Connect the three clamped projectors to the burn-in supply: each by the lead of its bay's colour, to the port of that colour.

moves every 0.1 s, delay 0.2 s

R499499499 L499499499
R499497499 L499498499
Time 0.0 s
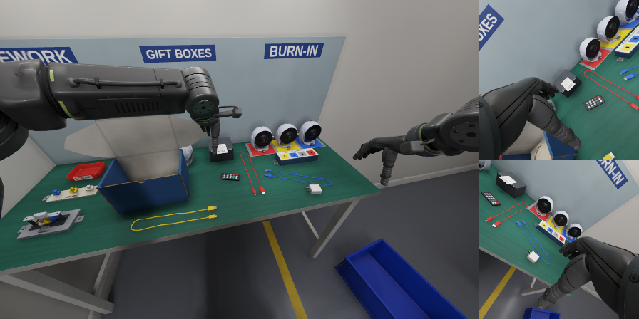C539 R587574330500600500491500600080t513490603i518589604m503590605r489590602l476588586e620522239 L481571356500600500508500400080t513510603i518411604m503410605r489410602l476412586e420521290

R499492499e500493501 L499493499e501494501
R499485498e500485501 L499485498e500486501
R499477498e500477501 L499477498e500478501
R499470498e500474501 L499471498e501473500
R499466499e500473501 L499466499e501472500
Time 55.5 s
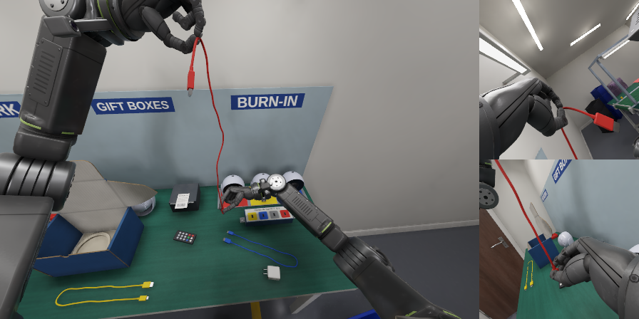C539 R486622330438538431423492564001t513531604i519546605m505544605r492534552l483534547e575614286 L487506324577561484439579504000t515468591i516457592m505462554r492465548l482465544e412555296

Rr500500498l500500498
L500501499500499500500
R501499503500502500500 L497511500498496501500
R502498508500504500500r500501499l500501499 L494524503495492503500
R503497515500507500500 L490538505492488505500
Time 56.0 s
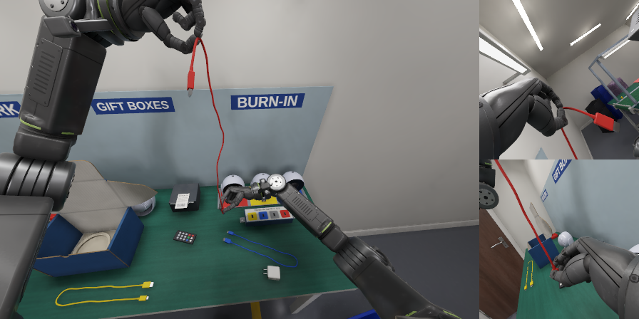C539 R486622331438538431423492564001t513531604i519546605m505544605r492534549l482533544e575614286 L487506324577561484438579504000t515468591i516457592m505462554r492465548l482465544e412555296

R504496519501509500500 L487547507490484506500e467522478
R505496523501511500500 L486552508489482506500e464522473
R505496525501512500500r500501499l500501499 L486555508489481506500
R505496527501512500500 L487555508488482507500
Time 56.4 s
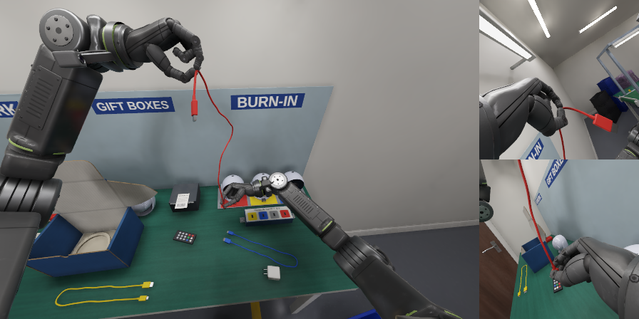C540 R487621336433538436429492570001t513531604i519546605m505544605r492535548l482534543e575614287 L484519327576564490435575487000t515468591i516457592m505462554r492465548l482465544e404561291

R505495528501513500500 L487555508488482507500
R506495528501513500500 L487555508488482507500
R506495527501513500500e499493505 L487555508489481507500e476507470
R505496527501513500500e499493506 L487555508489481507500e479504472
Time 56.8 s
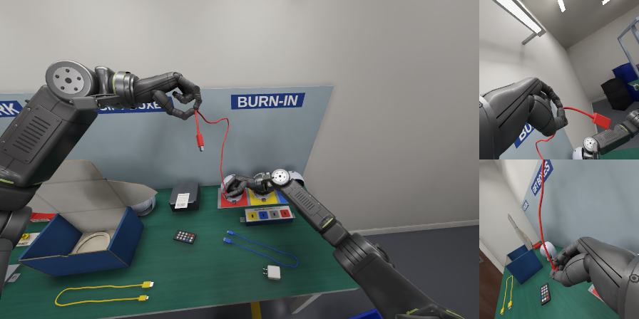C539 R489619346425538447440491579001t513531604i519546605m505544605r492535547l482535543e575613288 L479538330573568497436567463000t515468591i516457592m505462554r492465548l482465544e393568281

R505496527501513500500 L487555508489481507500e482503474
R506496527501513500500 L486555509489481507500e485503477
R506495527501512500500 L487554509489482507500e488501481
R505495527500512500500 L487555509488482507500e491500485
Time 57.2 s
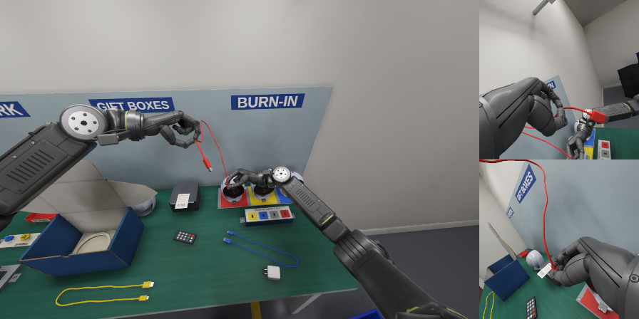C539 R490619356417539459452490587001t513531604i519546605m505544605r492535547l482535543e575611290 L474558334568574503442555440000t515468591i516457592m505462554r492465548l482465544e385570271

R505495527501513501500 L487555509488482507500
R505495527501513501500 L487554509489481507500
R505496527501513500500 L487554509489481507500
R505496527501513500500 L487554509489481507500
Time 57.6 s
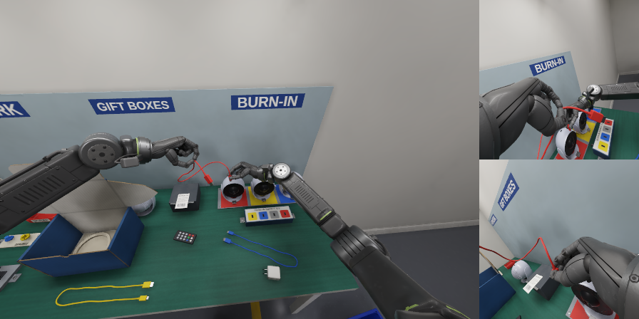C539 R491617366412539471465490593001t513531604i519546605m505544605r492535547l482535543e574610292 L469577338561579506453541422000t515468591i516457592m505462554r492465548l482465544e382571265

R505497526501513500500 L488555509488481507500
R505498525501512500500 L488555510488481507500
R504500522500511500500 L488555510489481507500
R504503519500509500500 L487555510489481507500
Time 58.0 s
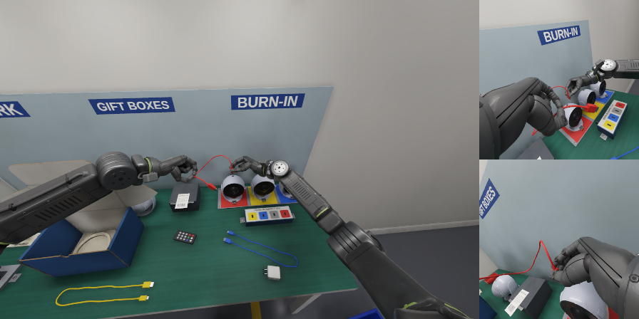C539 R493616377409539485479489597001t513531604i519546605m505544605r492535547l482535543e572608294 L464597341553585507470527408000t515468591i516457592m505462554r492465548l482465544e381573263

R503506516501508500500 L487555510489481507500
R502511510 L487555510489481507500
R501515505 L487553509489481507500e513517511
R501516501500502500500 L489545507491484506500
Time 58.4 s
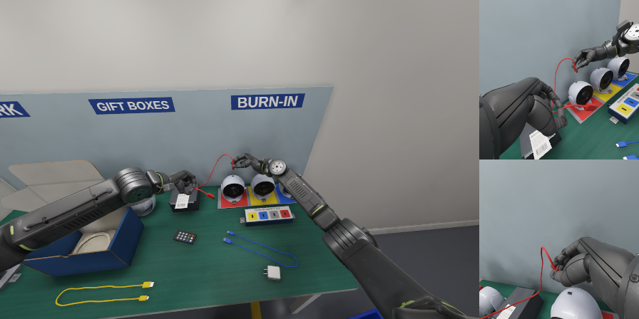C539 R494618384408539495489488599001t513531604i519546605m505544605r492535547l482535543e570607295 L459616345545589506489512401000t515468591i516457592m505462554r492465548l482465544e384579265

R501514499 L492535506493487505500
L495521503
R501504498 L498510501498496502500
hold
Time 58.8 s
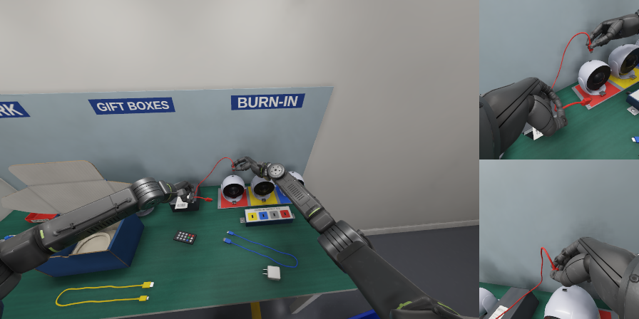C539 R494623385408539497492488599001t513531604i519546605m505544605r492535547l482535543e567609295 L455631348539592504507501400000t515468591i516457592m505462554r492465548l482465544e387585267

hold
L501499499
hold
hold
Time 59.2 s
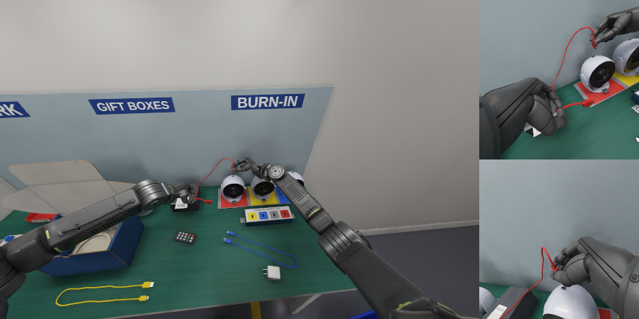C539 R494624385408539497492488599001t513531604i519546605m505544605r492535547l482535543e566609294 L455633348537593503509500400000t515468591i516457592m505462554r492465548l482465544e388586268

hold
hold
R501498499
hold
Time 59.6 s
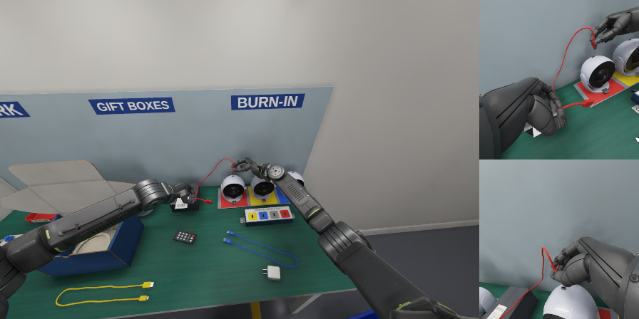C539 R494624385408539497492488599001t513531604i519546605m505544605r492535547l482535543e566609294 L455633348537593503509500400000t515468591i516457592m505462554r492465548l482465544e388586268

hold
hold
R500501498503500502500
R499505498505500503500
R498508498507500504500
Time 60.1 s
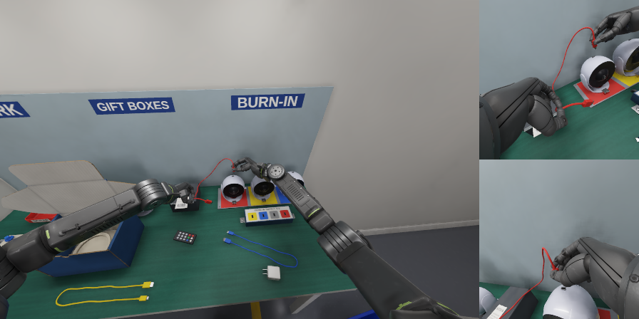C539 R494624385408539497492488599001t513531604i519546605m505544605r492535547l482535543e566609294 L455633348537593503509500400000t515468591i516457592m505462554r492465548l482465544e388586268

R498509498508500505500
R499510498507500504500
R500510498
R500508498502501501500
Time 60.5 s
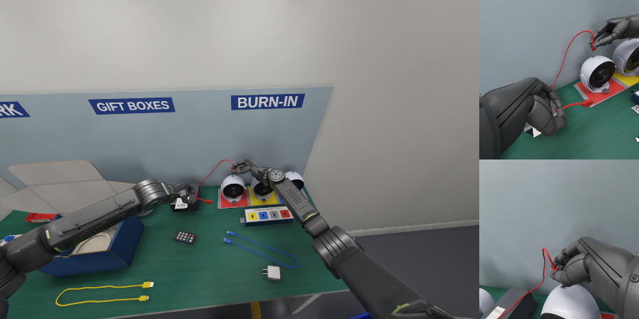C539 R493626385406534499492480598001t513531604i519546605m505544605r492535547l482535543e562612293 L455633348537593503509500400000t515468591i516457592m505462554r492465548l482465544e388586268

hold
hold
hold
hold
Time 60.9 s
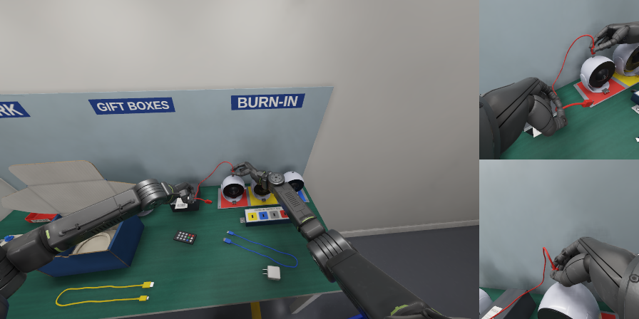C539 R493629385406533501493477597001t513531604i519546605m505544605r492535547l482535543e559614291 L455633348537593503509500400000t515468591i516457592m505462554r492465548l482465544e388586268

hold
hold
R501498500
hold
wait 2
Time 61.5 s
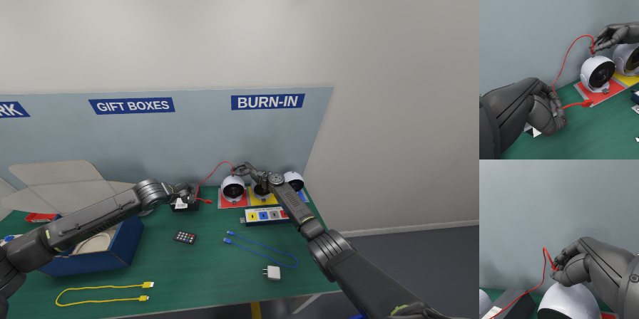C539 R493629385406533501493477597001t513531604i519546605m505544605r492535547l482535543e559614291 L455633348537593503509500400000t515468591i516457592m505462554r492465548l482465544e388586268

R500499499
hold
hold
R501499499
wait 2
R501500498
R501501498
R501503498
R501504498
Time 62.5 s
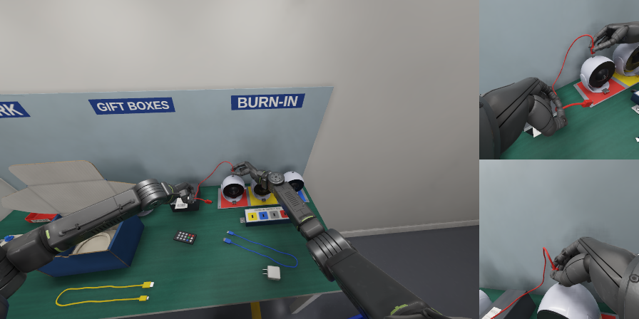C539 R493629385406533501493477597001t513531604i519546605m505544605r492535547l482535543e559614292 L455633348537593503509500400000t515468591i516457592m505462554r492465548l482465544e388586268

hold
hold
hold
R501501498t502520491i498488495m499490494
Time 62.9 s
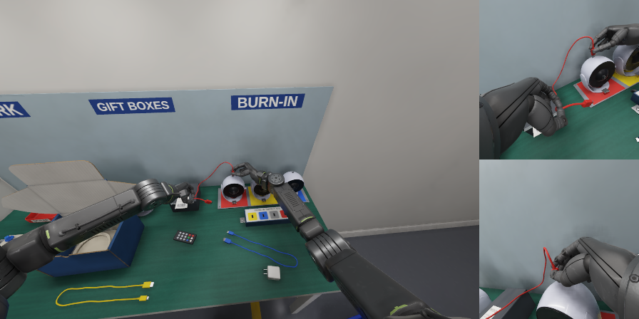C539 R493630385406533501493477597001t514531604i519546605m505544605r492535547l482535543e558614291 L455633348537593503509500400000t515468591i516457592m505462554r492465548l482465544e388586268

Rt505535479i496480490m499482489r499500501l501499501
R501501497t508545461i494472482m499475481
R501502497t508545461i493472482r500501500
R501502496500502500500t508544461r500501499l500501500
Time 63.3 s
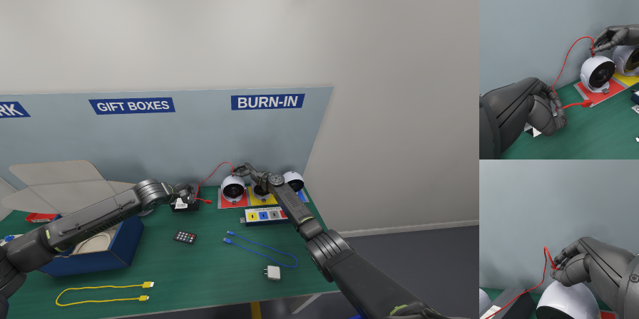C539 R493630385405533501493477597000t514533603i520546605m503544605r492535548l482535543e558614291 L455633348537593503509500400000t515468591i516457592m505462554r492465548l482465544e388586268

R501503495500505500500m498474480
R501504494500508500500t507544461i492471482
R501505493500509500500
R501506493499508500500
